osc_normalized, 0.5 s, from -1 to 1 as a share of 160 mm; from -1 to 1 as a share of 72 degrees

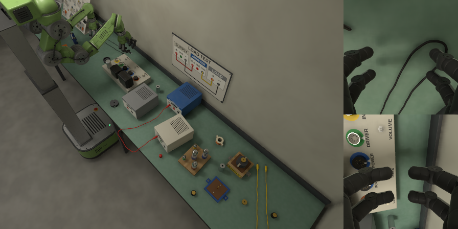R 476 -209 195, 23 -1 -97, 97 0 23, 18, tips 19 -17 131, 18 17 131, -18 17 131, -18 -18 131. L 462 279 39, 0 0 -100, 89 47 0, 76, tips 18 47 147, 18 -46 147, -18 -46 147, -18 48 147. Base. Camera -165 -1345 1245, 38 41 -83, 73 -68 0

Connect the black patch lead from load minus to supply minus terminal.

[0.002, 0.001, -0.001, 0.000, 0.000, 0.000, 0.71, 0.000, 0.000, 0.000, 0.000, 0.000, 0.000, 0.000, 0.000, 0.000, 0.000, 0.000, 0.000, 0.039, -0.201, 0.099, 0.007, -0.070, -0.032, 0.13, 0.000, -0.076, -0.077, 0.000, 0.080, -0.089, 0.000, 0.081, -0.089, 0.000, -0.069, -0.076, 0.000, 0.000, 0.000]
